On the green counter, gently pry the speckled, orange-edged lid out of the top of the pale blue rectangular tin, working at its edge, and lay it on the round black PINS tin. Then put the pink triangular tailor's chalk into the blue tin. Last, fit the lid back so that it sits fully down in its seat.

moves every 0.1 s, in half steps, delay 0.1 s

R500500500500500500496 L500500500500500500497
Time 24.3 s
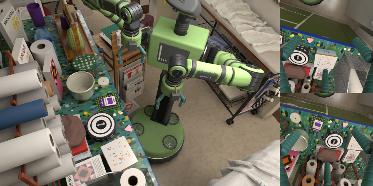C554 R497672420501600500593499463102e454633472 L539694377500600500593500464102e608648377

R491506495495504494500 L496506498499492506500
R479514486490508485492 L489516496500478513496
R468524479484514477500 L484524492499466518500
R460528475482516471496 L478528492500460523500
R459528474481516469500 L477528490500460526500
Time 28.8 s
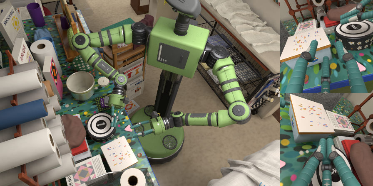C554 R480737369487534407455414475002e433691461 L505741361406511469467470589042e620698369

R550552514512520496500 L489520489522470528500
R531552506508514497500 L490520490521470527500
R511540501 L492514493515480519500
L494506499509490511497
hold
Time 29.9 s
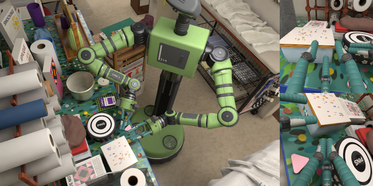C554 R489747371477541412449417475002e441699445 L503745359413500451458450575039e614713372

L470508485
L464508480e463502498
L471508482
L481504489
hold
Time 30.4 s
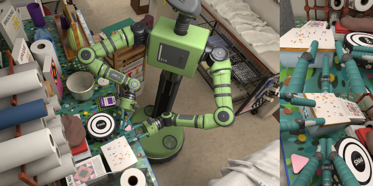C554 R489747371477541412449417475002e441699445 L498746356413500451458450575039e609714372

R501500502
hold
L500500500500498500461
hold
hold
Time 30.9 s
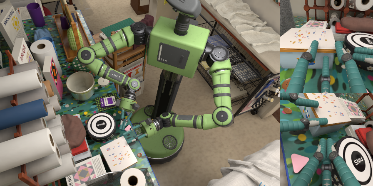C554 R489747371477541412449417475002e441699445 L497746356413500451458450575039e608714372

L500502500
hold
hold
hold
hold
R494510489500498500500 L503500508
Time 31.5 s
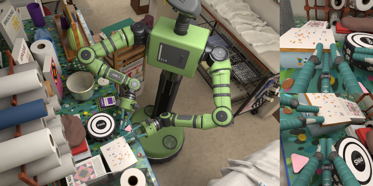C554 R489747371477541412449417475002e441699445 L497746356413500451457450575018e608714372

R491518479 L505500516
R488526471 L506500523
R486524470500498500500 L506500523
R490520475
R495512481 L502500509
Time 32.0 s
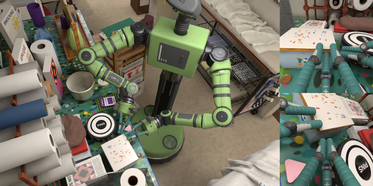C554 R487751366478540411450417475002e441700445 L498746359413500450457450575018e608715372

R503508485500498500500 L498500507
R506504488 L494500512
R507504489 L491500515
R509504488 L489500519
L489498519
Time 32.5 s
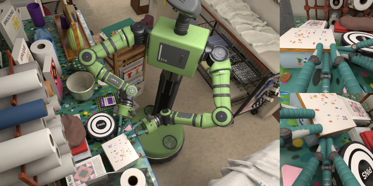C554 R486752364478540411450417475002e442700444 L498746360414500449455450574018e608716373

L490496516504508502500e495494497
L490492516505508503500e496492495
L490490516507508505500
R507504489 L488486517508508507500
L488482517509508508500
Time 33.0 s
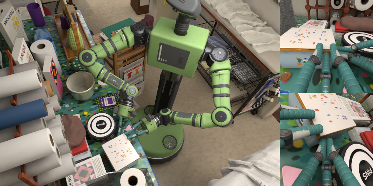C554 R487752364478540411450417475002e442701443 L498746360415500448455449573018e607715372

L488482517511508507500
L489482519511510507500
L491484517509510508500
L491490517509508505500
L490496516507508505500
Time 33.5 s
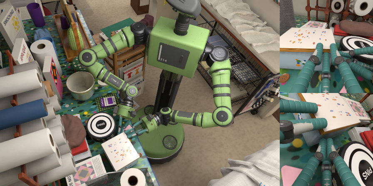C554 R486752364477540411450417475002e442701443 L498743360415500448457444571018e608715372

hold
hold
hold
R505500496 L491498512
R503500500 L495498507505508503500
R499498506 L497496502
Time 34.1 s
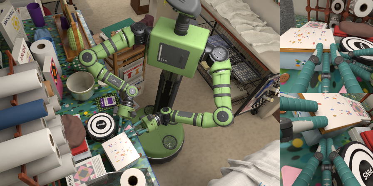C554 R486752364478541411450417475002e442701443 L498743360415500448458443570018e609715372

R496492514 L497496500505506503500
R499480528 L498494501500504500500e511506504
R505464545 L500490500496502498500e511508504
R510444551 L502492499492500496500
R510432548 L502492499491500495500
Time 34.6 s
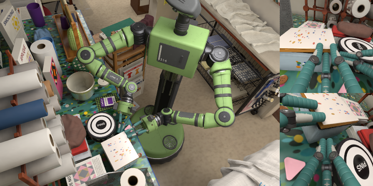C554 R487749369479541411450417474002e440699446 L498742360413500451460442571018e611715372

R508444532 L500490500491500495500
L500488500491500495500
L500488500491500495500
L499488498492500496500
L499492498493500498500
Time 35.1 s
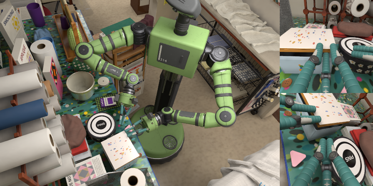C554 R488740374479541411450417474002e438695449 L498739360413500451458448574018e611714372

L500496500
hold
hold
R475476497508512494500 L488500520500502500500
R449454497516522485500 L474500541500506500500
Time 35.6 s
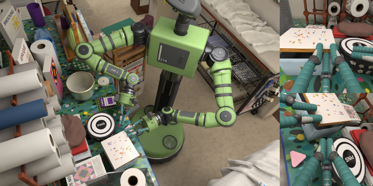C554 R488740374479541411450417474002e438695449 L498739360413500451458450576018e611713372

R431432496522532480500 L456502567500512500500e461510503
R428432499523534477510 L449502581500518500500e454508503
R432434498523534477505 L442504591500524500500e450508504
R439442497521534475504 L442506594500528500500e451508506
R448448498521534475500 L442508594500530500500e451512508
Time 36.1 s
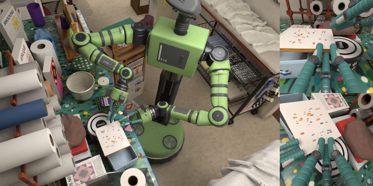C554 R474727373467557425433430476004e436684454 L488739375408500461466450580018e603715372

R456454499520536477504 L445510589500528500500e450512511
R460460501520536477500 L451516580500520500500e451520516
R462464504519536475504 L459522568500514500500e455522517
R466470509517538476500 L470526549
R473474514516538475504 L481524530
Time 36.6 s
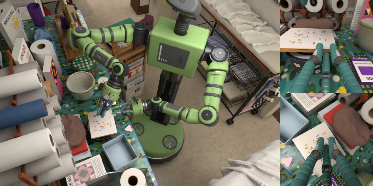C554 R464718374462573444416447487011e436676455 L478743393403500476480450584018e593719375

R479478519516538475500 L491522515
R482480522514538476504 L498520507
R484486525514536476500 L501514502
R488490530514538476505 L502508499500500500522
R493496536514538476500
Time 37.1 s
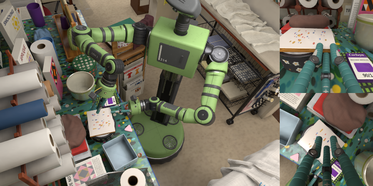C554 R460713378464586463407464507022e437673454 L476747396403500477480450584018e590723378

R498498540513538477505e501488504
R503504543511538476500 L500500500
R505504545511538476505
R506508549513538474500
R508510552511538476506
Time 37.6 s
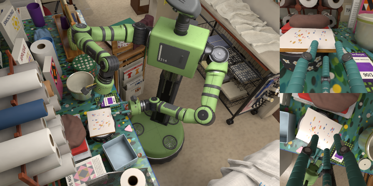C554 R460713387472594480407479532035e437671455 L476747396403500477480450584040e590723378

R512514554511538476500
R515516557511538476506
R517516558510538474500
R516516556510538477500
R511512540506526482500
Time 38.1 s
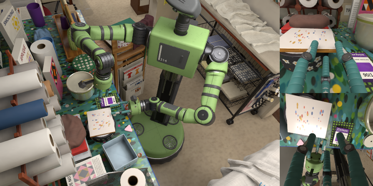C554 R463716399487599494417493556048e435673460 L476747396403500477480450584040e590723378

hold
hold
R502500499
hold
hold
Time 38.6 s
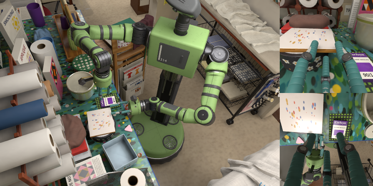C554 R464717402492600497422496563048e434675463 L476747396403500477480450584040e590723378

L519496505
R505504496 L540494512e529496492
R533520477502500496500 L568492518e550494489
R567540452503500495496 L584492523e563496489
R589556435504500492500 L597492526e575498492
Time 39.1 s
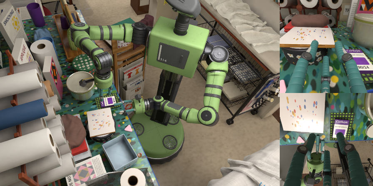C554 R467719401493600497422497563048e434675462 L483746398403500477480450584040e594722377

R597562429504500492500 L604494525e582500497
R594570431502500493500 L606494528e587500500
R589576438501500494500 L606494531e591498505
R581580444499500496500 L606494531e591496509
R572580449499500496500 L600494530e590494513
